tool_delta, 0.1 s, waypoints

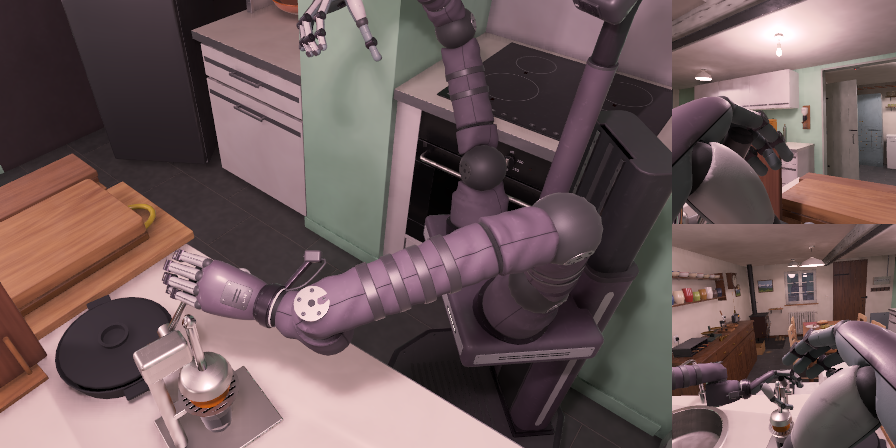R 26 392 881, 20 64 -75, -76 -38 -52, 114, tips 15 -24 137, 21 109 141, 4 109 141, -13 110 136, -28 111 118. L -218 634 581, -59 50 64, 74 65 18, 60, tips 15 -4 140, 21 -79 140, 4 -80 141, -12 -80 136, -27 -83 121. Camera 953, 0 68 74, 100 -1 0

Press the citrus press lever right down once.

R500500500500500500500 L495520505500494519499t500500500i500501501m500500500r500500500l500500500
